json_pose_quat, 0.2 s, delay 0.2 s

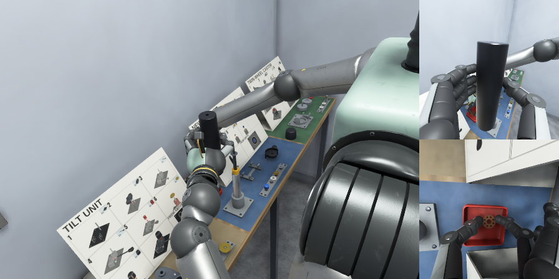R 648 -159 32, 13 21 -97, 98 13 16, 20, tips 0 -20 145, 23 95 135, 0 18 147, -23 94 137. L 477 -29 418, 51 -86 0, -86 -51 0, 42, tips 0 31 144, 23 -28 146, 0 -29 146, -23 -29 146. Base. Camera 71 464 828, 53 -65 -54, -81 -57 -12
{"right": {"position": [0.648, -0.159, 0.032], "rotation": [0.021, -0.649, -0.750, -0.123], "gripper": 0.020, "thumb": [0.000, -0.020, 0.145], "index": [0.023, 0.095, 0.135], "middle": [0.000, 0.018, 0.147], "ring": [-0.023, 0.094, 0.137]}, "left": {"position": [0.477, -0.029, 0.418], "rotation": [0.348, 0.613, -0.350, 0.617], "gripper": 0.042, "thumb": [0.000, 0.031, 0.144], "index": [0.023, -0.028, 0.146], "middle": [0.000, -0.029, 0.146], "ring": [-0.023, -0.029, 0.146]}, "base": [0.000, 0.000, 0.000]}

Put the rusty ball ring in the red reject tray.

{"right": {"position": [0.649, -0.157, 0.027], "rotation": [0.020, -0.649, -0.751, -0.124], "gripper": 0.022, "thumb": [0.000, -0.021, 0.145], "index": [0.023, 0.097, 0.133], "middle": [0.000, 0.019, 0.147], "ring": [-0.023, 0.094, 0.136]}, "left": {"position": [0.476, -0.030, 0.418], "gripper": 0.028, "thumb": [0.000, -0.009, 0.127], "index": [0.023, -0.003, 0.136], "middle": [0.000, -0.005, 0.139], "ring": [-0.023, -0.003, 0.137]}}
